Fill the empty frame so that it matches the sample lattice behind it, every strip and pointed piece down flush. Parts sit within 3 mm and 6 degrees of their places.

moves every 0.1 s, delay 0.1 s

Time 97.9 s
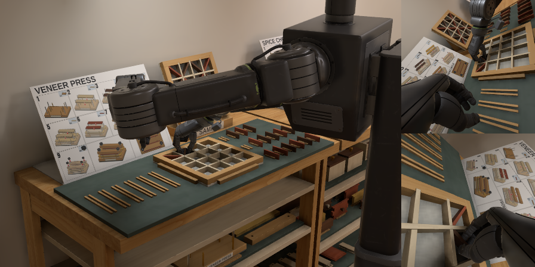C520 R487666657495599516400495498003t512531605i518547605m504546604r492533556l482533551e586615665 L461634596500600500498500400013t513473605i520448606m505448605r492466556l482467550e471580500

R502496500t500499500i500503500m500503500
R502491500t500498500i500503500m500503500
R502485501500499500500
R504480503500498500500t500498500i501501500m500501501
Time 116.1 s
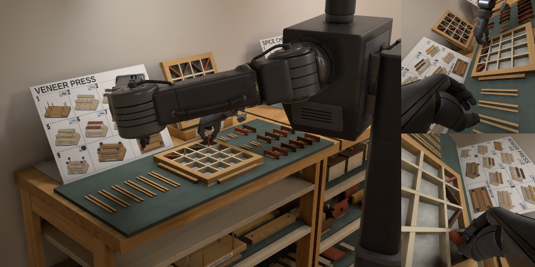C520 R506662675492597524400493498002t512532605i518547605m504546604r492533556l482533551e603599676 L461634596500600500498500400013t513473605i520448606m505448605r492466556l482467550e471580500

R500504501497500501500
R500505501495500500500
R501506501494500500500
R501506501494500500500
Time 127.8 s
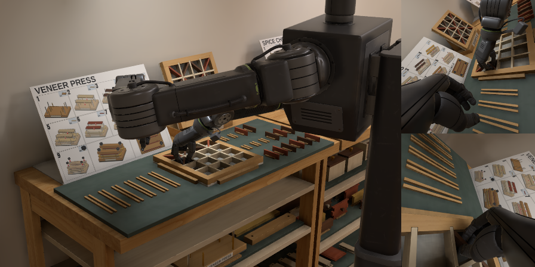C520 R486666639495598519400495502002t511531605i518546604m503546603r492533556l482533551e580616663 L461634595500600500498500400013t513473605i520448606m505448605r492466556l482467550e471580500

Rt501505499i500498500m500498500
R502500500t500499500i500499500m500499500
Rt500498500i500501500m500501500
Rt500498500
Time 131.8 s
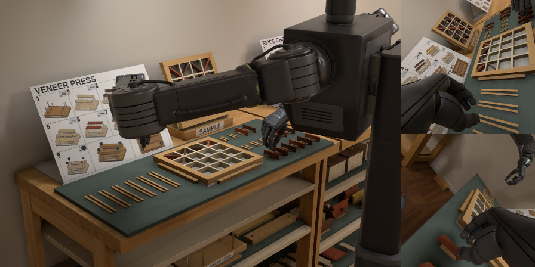C520 R556661660481598505428490431012t512527605i520552605m505552605r492533556l482533551e635571674 L462634596500600500498500400013t513473605i520448606m505448605r492466556l482467550e471580500

R500515499
R500517499
R500514498
R501508499
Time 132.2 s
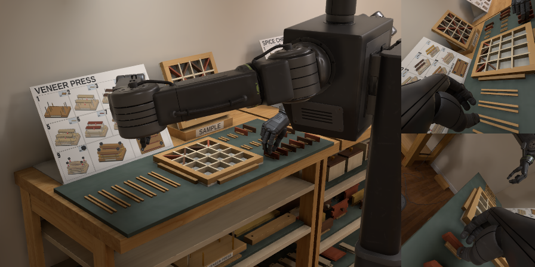C520 R555665660481598505428489431012t512527605i520552605m505552605r492533556l482533551e633574675 L462634596500600500498500400013t513473605i520448606m505448605r492466556l482467550e471580500

hold
hold
hold
Rt501505500i499498500m499498500
R501500499500499500500m499496499
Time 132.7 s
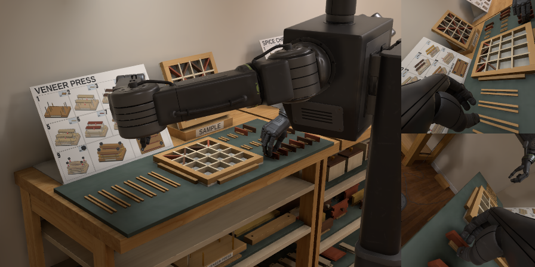C520 R556667660481598505428490431012t512527605i520552605m505552605r492533556l482533551e633575675 L462634596500600500498500400013t513473605i520448606m505448605r492466556l482467550e471580500

Rt501505499i499498500
Rt501504499i499498500m499496498
R500499499t501506498i499498500m499496498
Rt501508498i499498500
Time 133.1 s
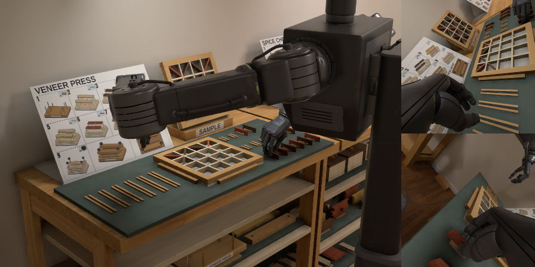C520 R556667660481598505429490431005t513531605i518550605m504548605r492533556l482533551e633575675 L462634596500600500498500400013t513473605i520448606m505448605r492466556l482467550e471580500

Ri500497499m500496498
Rt500508497i500496499
Rt499509498
Rt499509497m501497499
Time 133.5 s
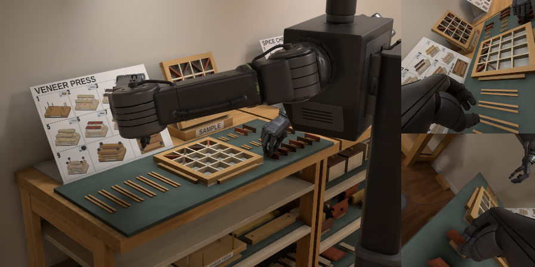C520 R556667660481598505429490431003t513532605i518548605m503547604r492533556l482533551e633575675 L462634596500600500498500400013t513473605i520448606m505448605r492466556l482467550e471580500

Ri500496499
hold
hold
R500495499
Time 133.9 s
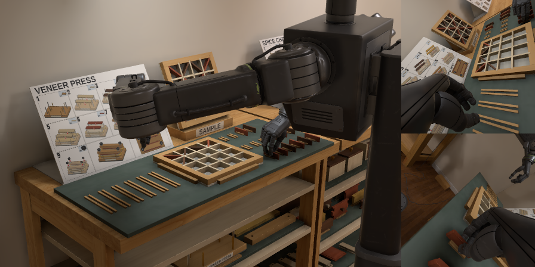C520 R556667660481598505429490431003t512532605i518547605m504547604r492533556l482533551e633575675 L462634596500600500498500400013t513473605i520448606m505448605r492466556l482467550e471580500

R500490498
R497483498501498500500
R492479497501495500500
R482477495501489501500
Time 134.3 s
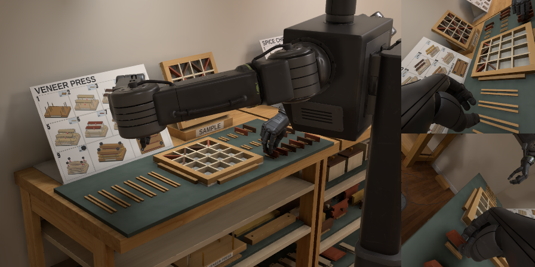C520 R555664660481598505429490430002t512532605i518547605m504547604r492533556l482533551e633574675 L462634596500600500498500400013t513473605i520448606m505448605r492466556l482467550e471580500

R470477493502485501500
R458482491502482502500
R449487489502481502500e461528511
R444493488502481502500
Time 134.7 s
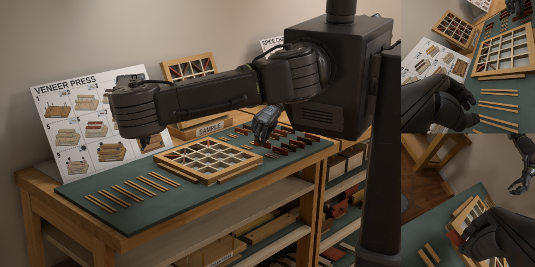C520 R546657658479598504441490420002t512532605i518547605m504547604r492533556l482533551e629576676 L462634596500600500498500400013t513473605i520448606m505448605r492466556l482467550e471580500

R442496487503481502500
R441498487503481502500
R442498487503481502500
R442500487503481502500
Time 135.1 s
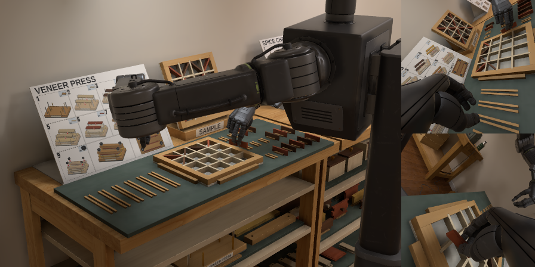C520 R526656654476597501461491408002t512532605i518547605m504547604r492533556l482533551e612587679 L461634596500600500498500400013t513473605i520448606m505448605r492466556l482467550e471580500

R443501487503481502500
R448504488503481502500e435516489
R455506489503482502500e440511487
R467506492503485501500
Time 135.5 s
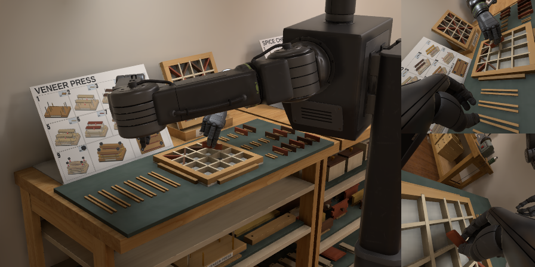C520 R506656650474597498484493402002t512532605i518547605m504547604r492533556l482533551e590595677 L461634596500600500498500400013t513473605i520448606m505448605r492466556l482467550e471580500

R478505494502488501500
R489503497502493501500
hold
hold
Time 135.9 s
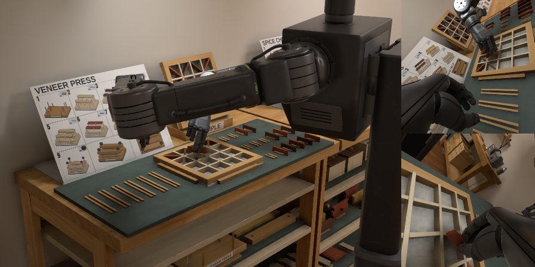C520 R497658648474596496500496400002t512532605i518547605m504547604r492533556l482533551e577597674 L461634596500600500498500400013t513473605i520448606m505448605r492466556l482467550e471580499

hold
hold
hold
R500501501495501501500
R500502502491501501500
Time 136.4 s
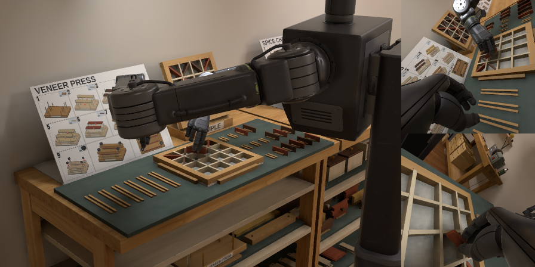C520 R496659648474596497500496400002t512532605i518547605m504547604r492533556l482533551e576597674 L461634596500600500498500400013t513473605i520448606m505448605r492466556l482467550e471580499

R500503502491501501500
R501503501
R501503499
R501503499
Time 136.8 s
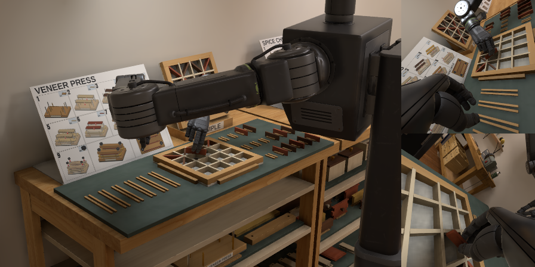C520 R496660648473596488499487401002t512532605i518547605m504547604r492533556l482533551e576600672 L461634596500600500498500400013t513473605i520448606m505448605r492466556l482467550e471580499

R502504499
R503504500
R503504500
R502504500
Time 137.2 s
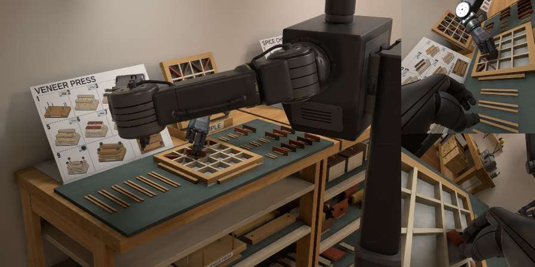C520 R496661648473595488499487401002t512532605i518547605m504547604r492533556l482533551e576600672 L461634596500600500498500400013t513473605i520448606m505448605r492466556l482467550e471580499

R501504499500500498500
R500504498500500497500
R499505499500500495500
R499506499500500494500
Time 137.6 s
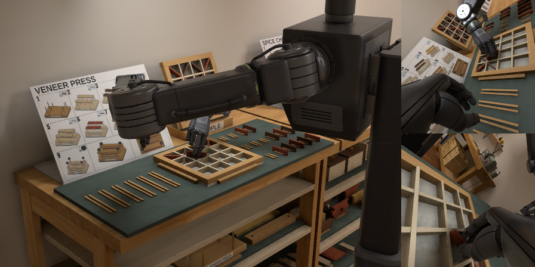C520 R497663648474596488499487401002t512532605i518547605m504547604r492533556l482533551e575601671 L461634596500600500498500400013t513473605i520448606m505448605r492466556l482467550e471580499

R499507500500500494500
R499506500500500495500
hold
hold
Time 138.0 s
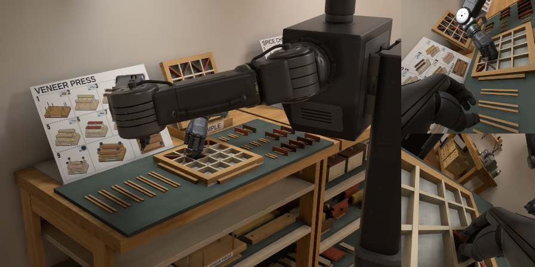C520 R496665648481597487498487401002t512532605i518547605m504547604r492533556l482533551e572602670 L461634596500600500498500400013t513473605i520448606m505448605r492466556l482467550e471580500

R501500499
hold
hold
hold
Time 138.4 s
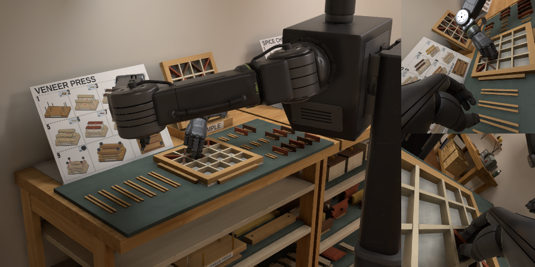C520 R496666648482598487498487401002t512532605i518547605m504547604r492533556l482533551e571602669 L461634596500600500498500400013t513473605i520448606m505448605r492466556l482467550e471580499

Rt500501499i499498499m500498499
R501499500t499500500i500499500m500499500
R501500501t500499500i500501500m500501500
R501499501t500499500i500502500m500502500
